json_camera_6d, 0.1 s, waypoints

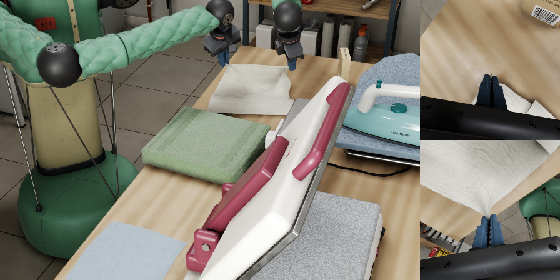R 45 -255 1967, 8 59 80, -81 50 -29, 4. L 261 -238 1932, 16 59 79, 26 75 -61, 3. Camera 957, -2 -83 -56
{"right": {"position": [0.045, -0.255, 1.967], "rotation": [0.579, 0.628, -0.520, -0.812, 0.504, -0.295], "gripper": 0.004}, "left": {"position": [0.261, -0.238, 1.932], "rotation": [0.954, -0.300, 0.029, 0.255, 0.753, -0.606], "gripper": 0.003}}

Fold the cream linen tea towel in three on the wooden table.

{"right": {"position": [0.042, -0.260, 1.949], "rotation": [0.586, 0.671, -0.454, -0.805, 0.547, -0.230], "gripper": 0.003}, "left": {"position": [0.261, -0.243, 1.913], "rotation": [0.969, -0.211, -0.125, 0.116, 0.844, -0.523], "gripper": 0.002}}
